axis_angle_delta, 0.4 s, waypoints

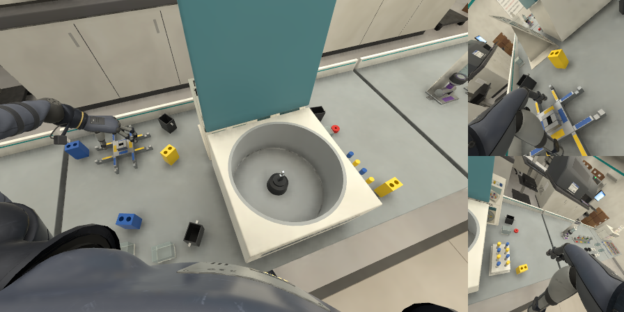R 382 -418 358, 0 0 -100, 99 -14 0, 96, tips 15 -12 123, 21 106 124, 4 106 125, -13 107 122, -28 104 102. L 459 533 49, 1 0 -100, -53 85 -1, 95, tips 15 8 124, 23 -102 126, 6 -102 125, -10 -40 66, -21 -39 59. Base. Camera 117 14 669, 51 11 -85, 21 -98 0

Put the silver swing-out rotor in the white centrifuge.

right thumb: 0.0 0.0 0.0
left position: 0.1 0.0 -3.9; rotation: 0.62 0.78 0.08 0.5; thumb: 0.0 0.0 0.0; index: 0.1 -0.1 0.0; middle: 0.0 0.0 0.0; ring: 0.0 0.0 0.0; little: 0.0 0.0 0.0
base: 0.0 0.0 0.0
